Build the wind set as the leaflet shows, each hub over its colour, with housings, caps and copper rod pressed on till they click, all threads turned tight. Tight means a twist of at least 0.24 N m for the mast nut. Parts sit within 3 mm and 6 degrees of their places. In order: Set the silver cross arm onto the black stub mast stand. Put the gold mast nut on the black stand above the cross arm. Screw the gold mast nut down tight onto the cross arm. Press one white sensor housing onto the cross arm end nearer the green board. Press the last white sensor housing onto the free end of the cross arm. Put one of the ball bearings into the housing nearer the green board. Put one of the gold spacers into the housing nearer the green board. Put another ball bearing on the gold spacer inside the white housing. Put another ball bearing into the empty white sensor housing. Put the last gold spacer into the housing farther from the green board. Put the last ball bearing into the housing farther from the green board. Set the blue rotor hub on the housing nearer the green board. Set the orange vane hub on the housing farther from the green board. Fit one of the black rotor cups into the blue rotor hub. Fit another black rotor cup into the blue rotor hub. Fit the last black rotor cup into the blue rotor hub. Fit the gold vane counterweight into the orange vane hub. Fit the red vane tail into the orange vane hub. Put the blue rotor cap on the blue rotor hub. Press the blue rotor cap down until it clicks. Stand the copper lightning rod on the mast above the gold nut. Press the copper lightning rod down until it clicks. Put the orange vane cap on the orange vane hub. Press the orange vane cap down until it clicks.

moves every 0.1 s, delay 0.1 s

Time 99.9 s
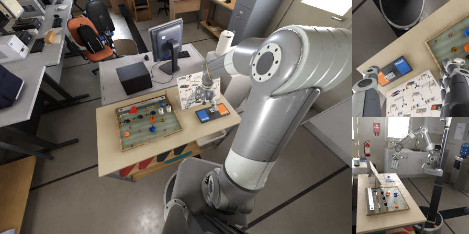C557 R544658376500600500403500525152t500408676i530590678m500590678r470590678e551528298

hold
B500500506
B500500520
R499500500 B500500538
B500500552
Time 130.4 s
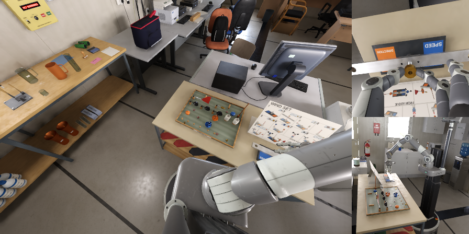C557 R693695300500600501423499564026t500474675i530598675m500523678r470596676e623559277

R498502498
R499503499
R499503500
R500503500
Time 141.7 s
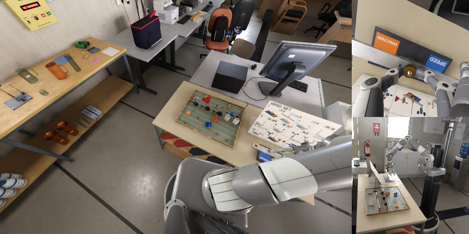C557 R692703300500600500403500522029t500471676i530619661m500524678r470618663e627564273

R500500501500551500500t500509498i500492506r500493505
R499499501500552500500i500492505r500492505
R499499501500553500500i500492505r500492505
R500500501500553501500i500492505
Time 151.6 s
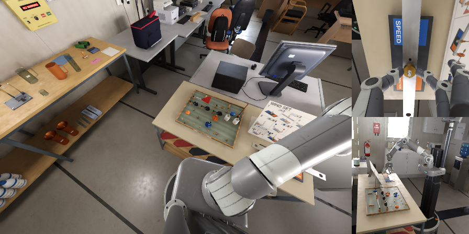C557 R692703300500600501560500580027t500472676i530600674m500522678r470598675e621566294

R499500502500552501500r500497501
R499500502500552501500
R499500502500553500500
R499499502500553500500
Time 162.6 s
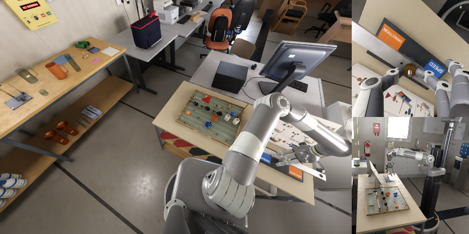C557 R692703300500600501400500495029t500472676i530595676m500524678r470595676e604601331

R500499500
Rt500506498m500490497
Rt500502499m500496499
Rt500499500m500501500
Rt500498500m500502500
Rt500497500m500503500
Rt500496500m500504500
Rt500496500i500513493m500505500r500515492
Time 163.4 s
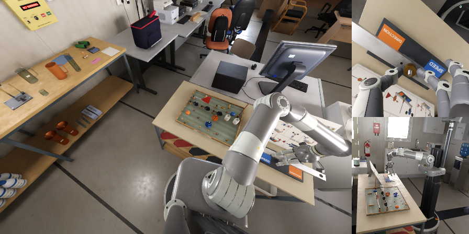C557 R692703300500600500400500494035t500469676i530595676m500527679r470595676e604601331

Rt500499500i500520489r500519489
Rr500519489
Ri500517489r500516489
Ri500511492r500512491
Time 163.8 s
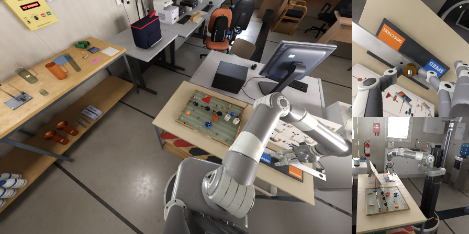C557 R692703300500600500400500494041t500467676i530613666m500531679r470615666e604601331

Ri500509493
R500500500500497500500r500504496
R500500499500478500500
R500500499500458500500i500501499r500502498e504486494
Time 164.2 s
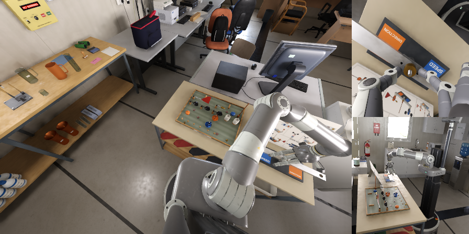C557 R692703300500600500401500488041t500467676i530624658m500531679r470623658e604600331

R500500499500450500500
R500500500500449500500
R500499500500449500500
R500499500500449500500
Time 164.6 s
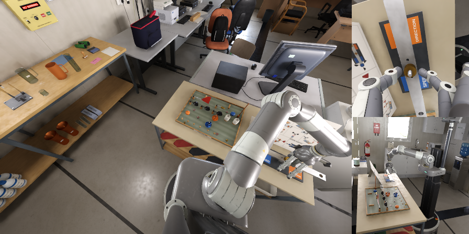C557 R692703299500600500436500423041t500467676i530624657m500531679r470625657e607593327

R500500500500449500500
R501500500500449500500
R501499500500449500500e506483486
R500499500500449500500
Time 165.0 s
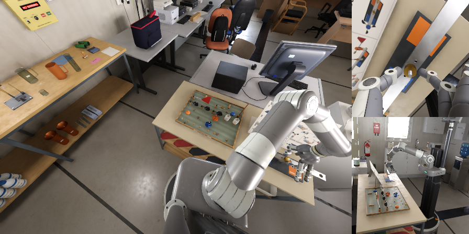C557 R692703299500600500510500401041t500467676i530624657m500531679r470625657e610584321

R499500500500449500500
R500500501500449500500
R500499500500449500500
R500499500501449500500
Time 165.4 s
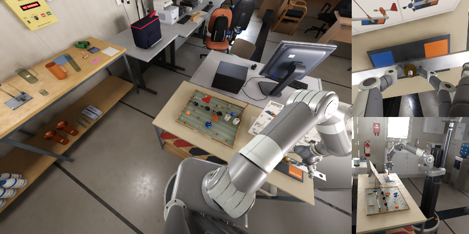C557 R692703300500600500578500438041t500467676i530624657m500531679r470625657e613577314

R500500500501449500500e507489483
R500500500500449500500
R500500501500449500500
R500499501500449500500
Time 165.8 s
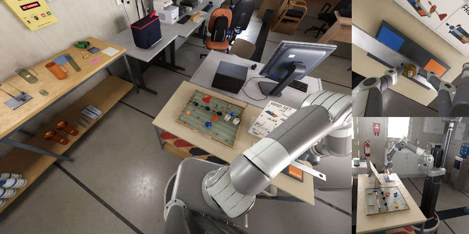C557 R692703300500600500599500512041t500467676i530625657m500531679r470625657e616571306

R500499500500449500500
R499500500500449500500
R499500500500449500500
R499500500500453500500
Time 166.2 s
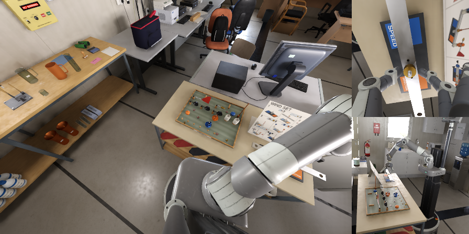C557 R692703300500600500561500579041t500467676i530625657m500531679r470625657e620567297

R499500500500472500500
R500500500501491500500
hold
R500500500500501500500
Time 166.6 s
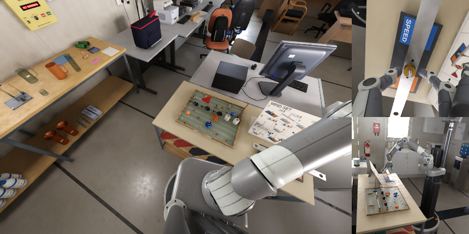C557 R692703300500600501529499596041t500467676i530625657m500531679r470625657e622565291

Rt500504500m500495500
Rt500505500m500494499
R501500500499500500500t500505500m500494499
Rt500505500m500494500
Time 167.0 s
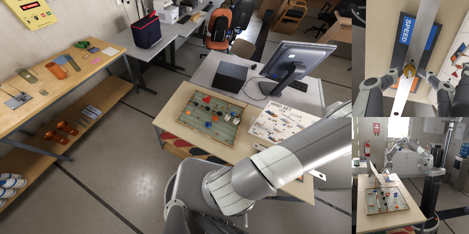C557 R692703300500600500530500595033t500470676i530625657m500527678r470625657e622565292

Rt500505500
Rt500499500m500495500
Rt500502499m500497499r500499501
Rt500506498i500496503m500492497r500496504
R500500500500503500500t500510497i500493506m500488495r500493506
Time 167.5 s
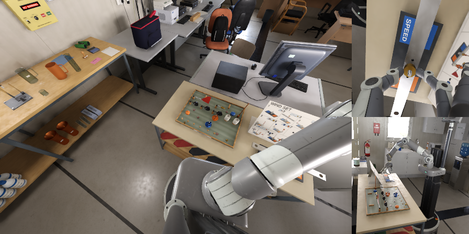C557 R692703300500600500530501595029t500471676i530624657m500523678r470625657e621566292

R500500499500520500500t500510497i500493506m500488495r500493506
R500500500500539500500t500510497i500492506m500487496r500492506
R500499500500547500500i500492506r500492506
R501499500500548499500i500492506r500492506e492507521
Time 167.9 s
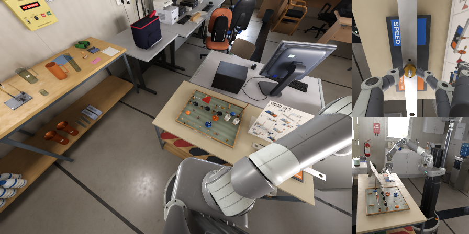C557 R692703300499600500565501576026t500473676i530615665m500522678r470616664e621567295

R501499500500547499500i500492505r500492505
R500499500500547500500i500492505r500492505
R501500500500547500500i500492505r500492505
R501499500500547500500i500492504r500492504
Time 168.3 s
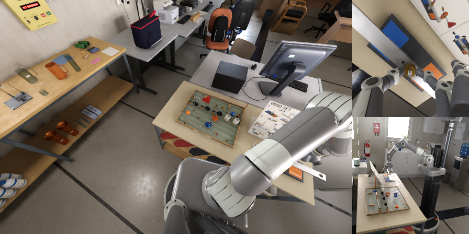C557 R692703299500600500599500514026t500473676i530606671m500522678r470606671e617570304

R500499500500548499500
R500500500500548499500
R500499500500547500500i500495502r500495502e492515520
R501499500500547500500
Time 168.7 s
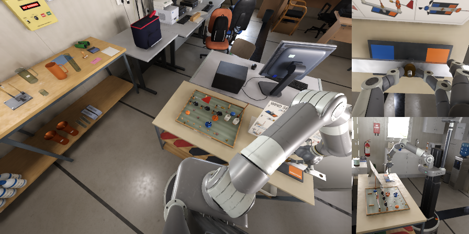C557 R692703299500600500583500444026t500473676i530599674m500522678r470599674e614575311

R501500500499547500500
R500500500500548500500
R500500499500548500500
R499500499500544500500
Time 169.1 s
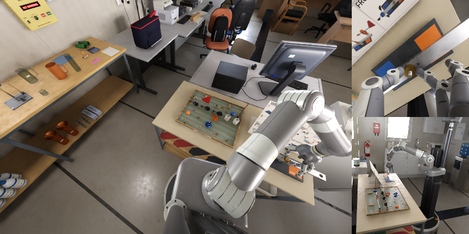C557 R693703299500600500524500403027t500473676i530595676m500523679r470595676e611582319

R497500499499527500500
R496500500499510500500
R496501500
hold
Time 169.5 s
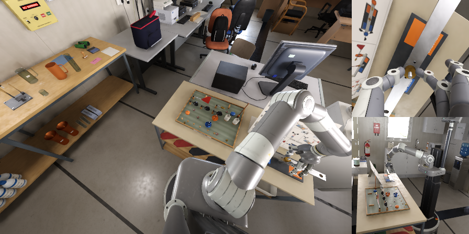C557 R693703299501600499490500401026t500474675i530595676m500523679r470595676e609586323

R499499500500500500500
hold
hold
Rt500507498m500485494
R500500500500500500500
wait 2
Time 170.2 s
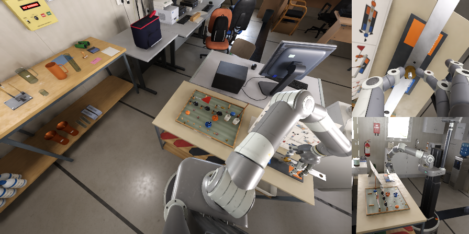C557 R694703299501600500489500401025t500475675i530595676m500523678r470595676e609586323

hold
Rm500487495
Rt500503499m500493498
Rt500499500m500501500
Rt500498500m500501500
Rt500497500m500502500
Rt500496500m500503500
Rt500494500i500510495m500507499r500510495
Ri500519489r500519489
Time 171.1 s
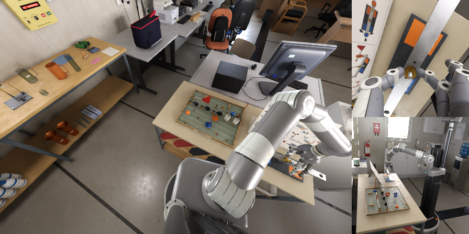C557 R694703299501600500489500401031t500472675i530595676m500526679r470595676e610586323

Ri500520488m500504499r500520488
Ri500518487m500501500r500518488
Ri500511492r500511492
Ri500508494r500508494
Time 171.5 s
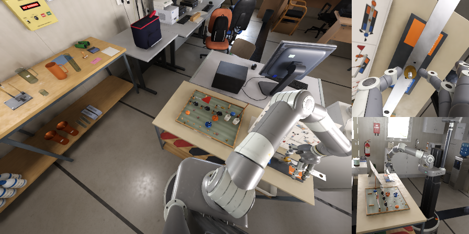C557 R693703299501600500489500401041t500467675i530615664m500531678r470616664e609586323

Ri500505496r500504496
hold
hold
R494503500500499501500t500504500i500501499m500495500r500502499
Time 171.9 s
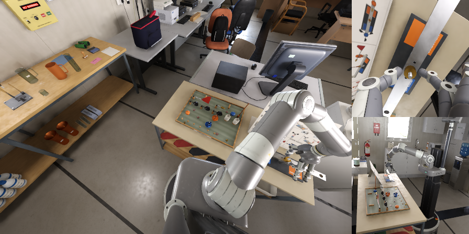C557 R693703299501600500489500401041t500467675i530623658m500531678r470623658e610586323

R490506500501498502500
R493505500m500495500
Rt500504500m500495500
Rt500504500m500495500
